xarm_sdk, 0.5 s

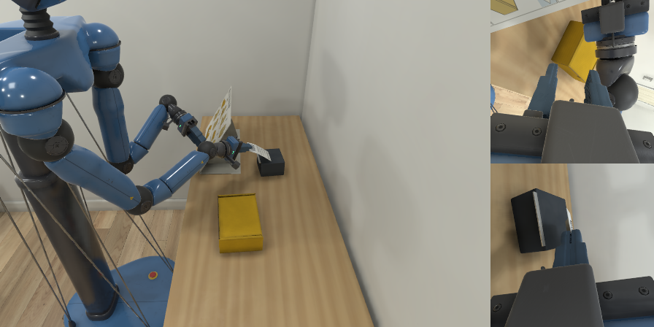R 575 285 163, 73 60 -32, 37 5 93, 0. L 376 276 198, 64 -55 -54, 31 -46 83, 36. Base. Camera 525 -872 903, 3 81 -58, 100 -3 0
right.set_servo_cartesian([575.0, 285.0, 163.4, 109.3, -11.1, 125.8])
right.set_gripper_position(3)
left.set_servo_cartesian([375.9, 275.6, 198.5, 122.9, -6.8, 44.8])
left.set_gripper_position(330)
base.move(0.0, 0.0, 0.0)

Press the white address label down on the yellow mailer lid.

right.set_servo_cartesian([543.7, 149.4, 159.0, 109.1, -11.5, 125.0])
right.set_gripper_position(4)
left.set_servo_cartesian([405.5, 231.9, 186.3, 134.0, -10.3, 37.5])
base.move(0.1, 0.1, 0.0)
